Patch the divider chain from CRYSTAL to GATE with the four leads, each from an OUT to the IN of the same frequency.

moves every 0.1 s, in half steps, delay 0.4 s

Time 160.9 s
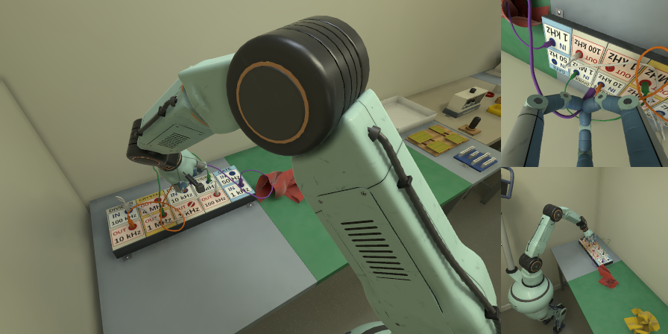C542 R459625378508584553405522480001t500490632i505503629m492506632e512526301

R502522501
R502512501i494497496
Rt500508495m510493492
hold
hold
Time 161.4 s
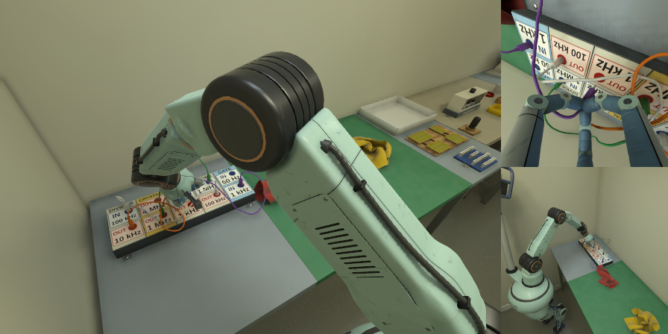C542 R455642379509584554405523480001t500490633i505503630m492506633e505535306

R501506496504500499500
R502512492508500500500
R502514494506500500500
R501514498504500499500
R499512502
R499508504
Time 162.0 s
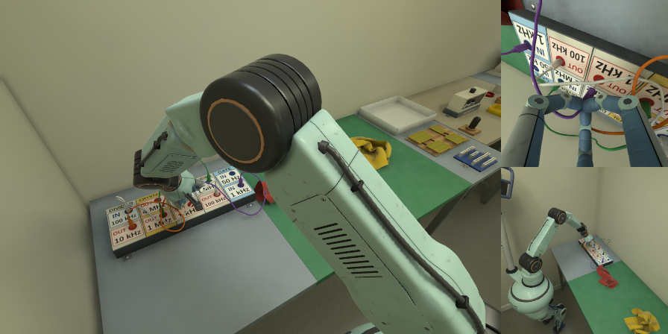C542 R456643378509583555405523480001t500491633i505503630m492506633e504536306

R496508505
R496508505
R499508504
R500506500
hold
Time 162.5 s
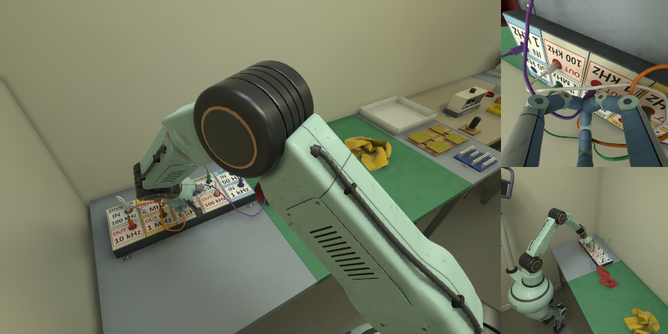C542 R456646378509581558405524481001t500491633i505503630m492506633e502537306

R501504498t500509494i493496495m511492491
Rt500510493i491495493m513491489
Ri490494492m514490488
hold
hold
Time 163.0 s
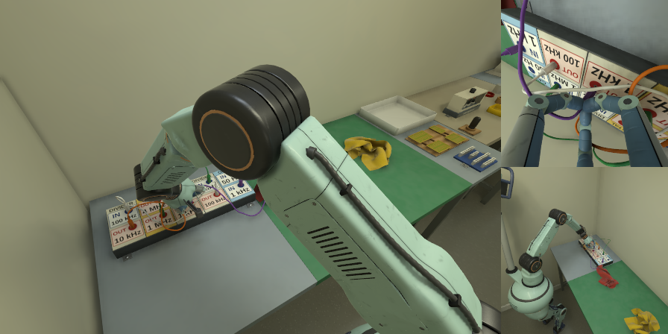C542 R455648379509581558405524481001t500491633i505503630m492507633e502539307

R500506500t500515489i485491487m519487482
R501512502t500516487i484490485m521486480
R501518502t500517487i483490485m521486479
R500522500i483490484
R500530500
R501532502
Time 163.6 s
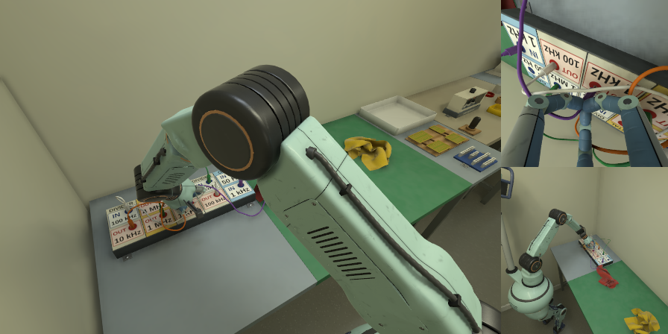C542 R455649379509581558405524481001t500491633i505503630m492506633e502539307

R501528502
R501530504
hold
hold
hold
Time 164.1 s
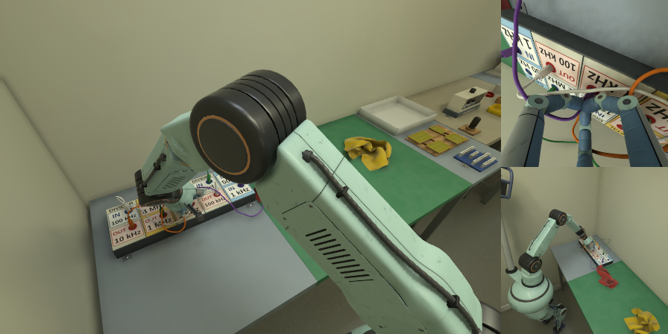C542 R455651378509581559405524481001t500491632i504503629m492506633e501540307

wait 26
R501514504t500517488i484491487
R501502504500500500500t500508493i493496493m513492487
R501498502t500491499i510506502m495502497
R500492500t500478502i523513504m481510500
R499474489t500475504i523514505m478511502
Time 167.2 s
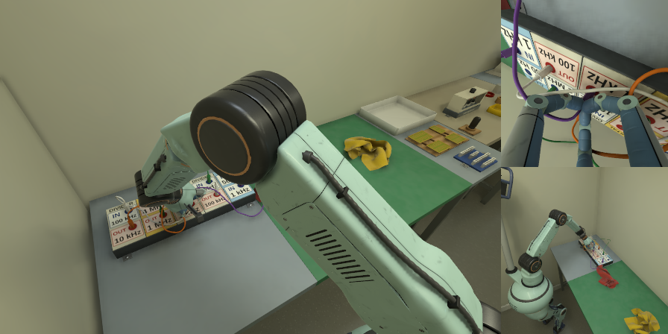C542 R455651378508580559405524481001t500490632i504503629m491506633e500540307

R498454479t500485502
R500426479499506502500m493504501
R507404490496516505500
R515390513494534513500
R522390533493550519500
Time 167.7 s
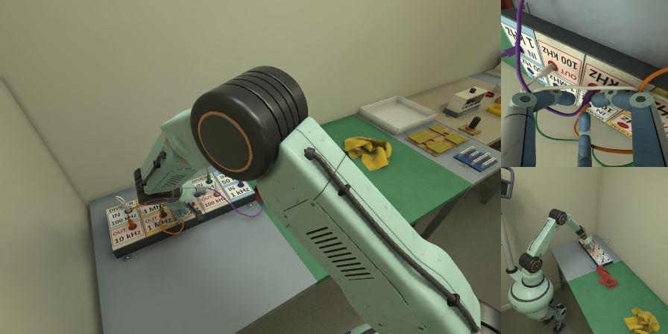C542 R455648378509580559405524481036t500472634i521512632m478513633e502538306

R527404545492558521500
R534418551494560523500
R540434551496560522500
R544442550497562520500
R549452549495560519500
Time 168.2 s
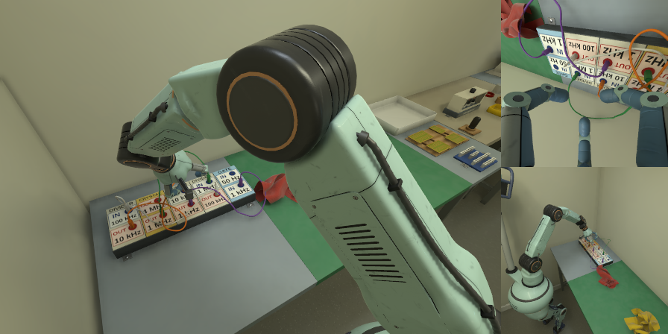C542 R458622378514583553401514504050t500467634i528517633m472517634e510527301

R553460548497560520500
R559470543499560518500
R562476540499562518500
R565484537497562518500
R566490533497562518500
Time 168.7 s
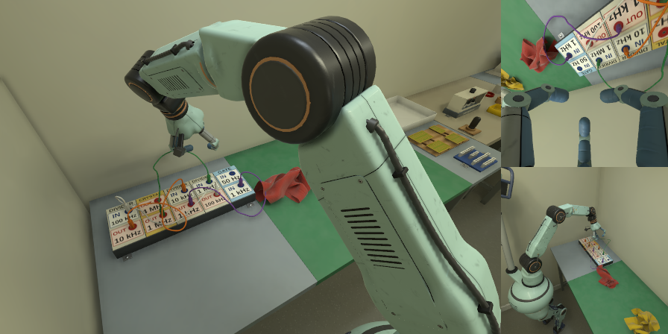C542 R470604391522590538418496558050t500467634i528517633m472517634e516527308

R567498529500562516500
R567504527500560516500
R568510523500560516500
R567514521500560516500
R568522517500562515500
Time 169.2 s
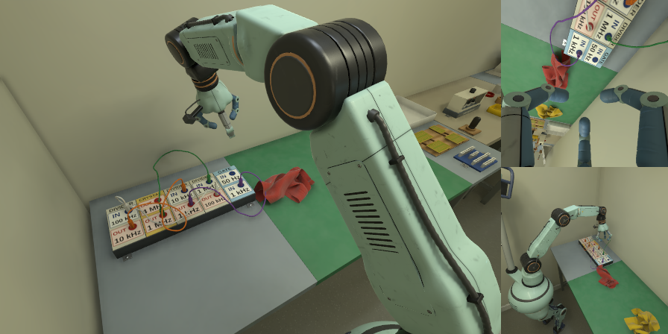C542 R487598400523595522466487593050t500467634i528517633m472517634e522529316

R567528514498562514500
R566534510498562514500
R565540506498562514500
R564546501500562515500
R561550498500562515500
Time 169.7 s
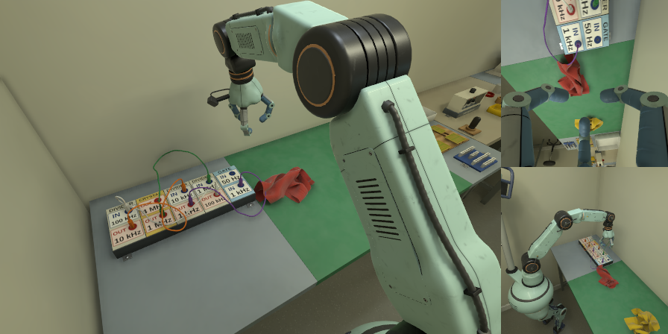C542 R505601406517598510525486596050t500467634i528517633m472517634e531529322

R559556496498562516500
R558564493498562516500
R557572489498562514500
R556578484498562514500
R557590483496560513500
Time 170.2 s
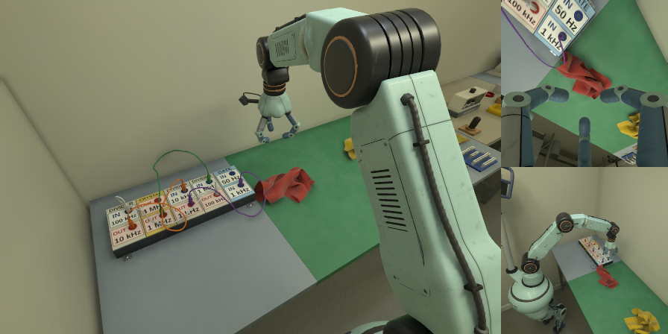C542 R522613407506600502576494565050t500467634i528517633m472517634e540528325

R555600480496556513500
R547598482499540510500
R535586485500524506500
R522570489
R512554493
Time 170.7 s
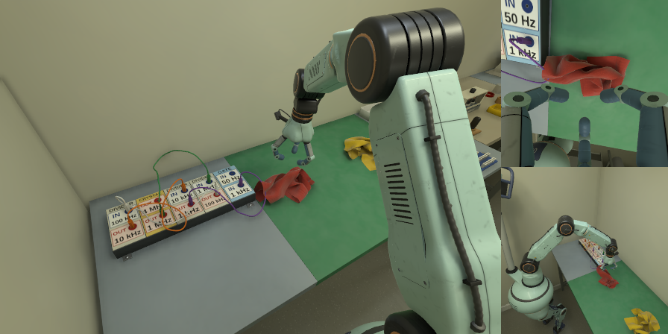C542 R538634403492600500599508511050t500467634i528517633m472517634e548529329

R505538495
R502526499
R500522500
R500524500
R500524500
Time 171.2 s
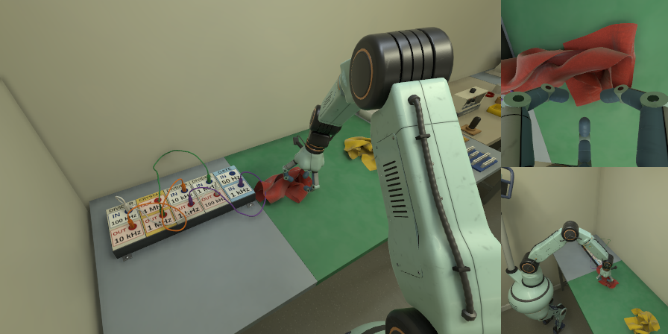C542 R546656400486599501598514490050t500467634i528517633m472517634e553535335

R498524499
R498522499
R500516500
R500510500i501500501
R500506500
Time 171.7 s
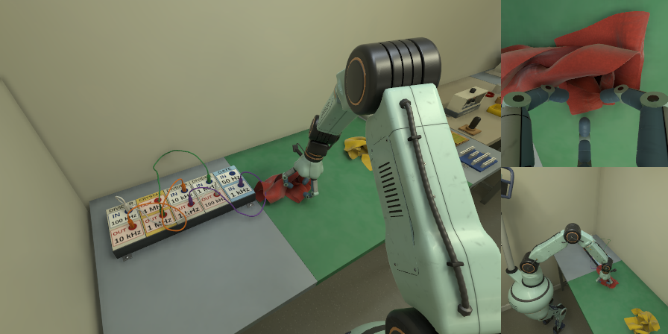C542 R546663400486599501599514490050t500467634i528517633m472517634e552539338

hold
hold
R500502500t500505499i496497499m504497499
R500504500
R500504500
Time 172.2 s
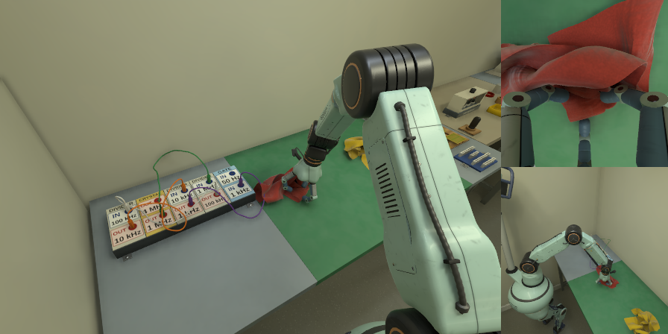C542 R546666400486599502599514490050t500467634i528517634m472517634e552541340

R500504500i495497499m505497499
R500504500m505498500
R500504500t500503500i495498500m505498500
R500504500t500506500i496498500m504498500
R500506500i496498501m504497500
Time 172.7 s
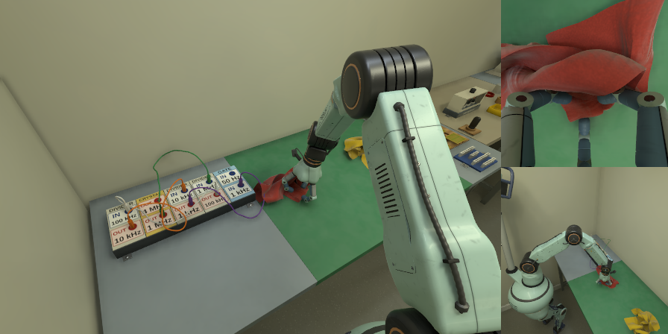C542 R546667400486599502599514490041t500472633i525514633m475514633e552541340

R500506500t500504500i496498501m504497500
R500506500t500504500i496498501m505498500
R498508499i496498501m505498500
Rt500504500i500501501m505498500
R499510498t500504500m505498500
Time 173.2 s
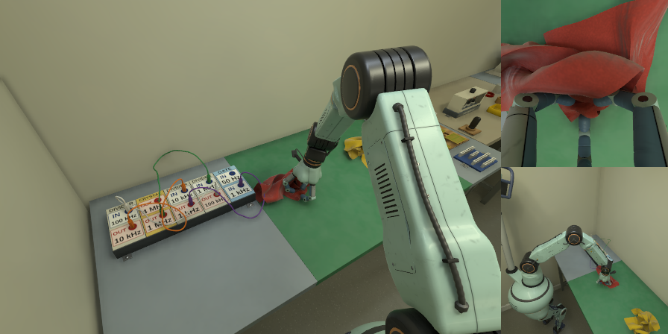C542 R546668400486599502599514490028t500477633i519511632m481510633e552542340

R499512498t500505499m501500499
R500514500t500505500m500501500
R500512500t500500499i500501501m501500500
R500498500t500504497i493497497m509496496
R500482500t500509493i487493492m516492490
